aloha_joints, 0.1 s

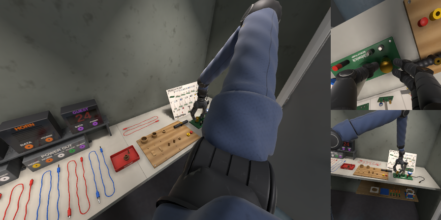R joints -2 122 -59 98 -26 24 54, 313 -956 60, 0 -1 -100, 75 66 -1, 35, tips 0 -29 176, 15 28 178, -15 28 178. Torso joints 656. Base. Head -57 33. Camera 100 -85 701, 45 -70 -55, -84 -54 0
[-0.038, 2.134, -1.029, 1.702, -0.459, 0.426, 0.938, 0.23, 0.000, -0.029, 0.176, 0.015, 0.028, 0.178, -0.015, 0.028, 0.178, 0.656, 0.000, 0.000, 0.000, -1.001, 0.579]

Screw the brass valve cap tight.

[-0.038, 2.134, -1.029, 1.702, -0.459, 0.426, 0.941, 0.17, 0.000, -0.021, 0.177, 0.015, 0.019, 0.178, -0.015, 0.019, 0.178, 0.656, 0.000, 0.000, 0.000, -1.001, 0.579]
